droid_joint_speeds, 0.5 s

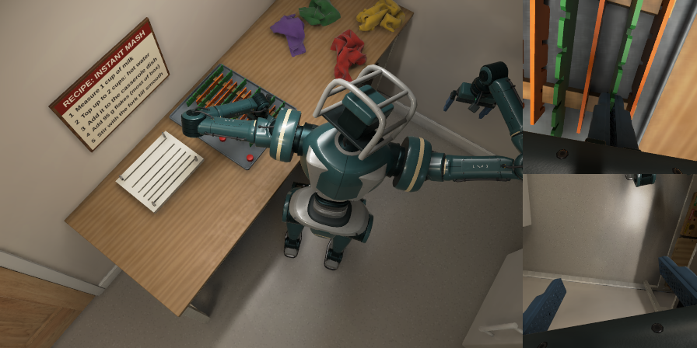R joints 7 116 17 117 124 -98 32, 313 -364 1161, 0 0 -100, 0 100 0, 110. L joints 93 99 -125 137 -114 70 23, 234 362 843, -1 0 -100, -35 -94 0, 3. Torso joints 402. Base. Camera -610 72 2379, 38 14 -91, 27 -96 -3

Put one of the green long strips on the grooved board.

[0.00, 0.00, 0.00, 0.00, 0.00, 0.00, 0.00, 0.00, 0.13, 0.47, 0.55, 0.01, 0.47, 0.48, -0.58, 1.00, 0.000, 0.000, 0.000, 0.000]
